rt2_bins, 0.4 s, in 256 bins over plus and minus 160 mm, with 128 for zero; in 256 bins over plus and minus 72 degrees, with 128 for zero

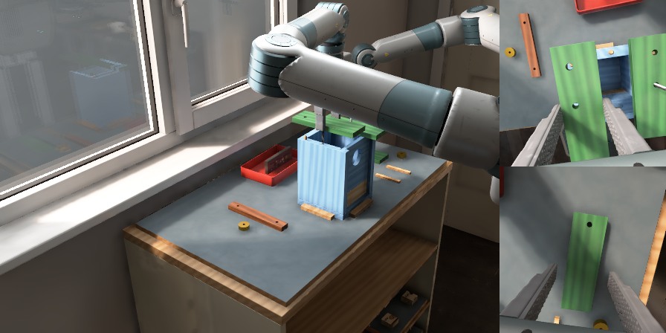R 623 -408 87, 0 0 -100, -10 -99 0, 76. L 552 -34 282, 0 0 -100, -10 -99 0, 58. Base. Camera -33 1121 816, 52 -72 -45, -82 -57 -4

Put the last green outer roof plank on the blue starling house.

0 129 129 128 128 128 128 103 128 128 123 128 128 128 161 128 128 128
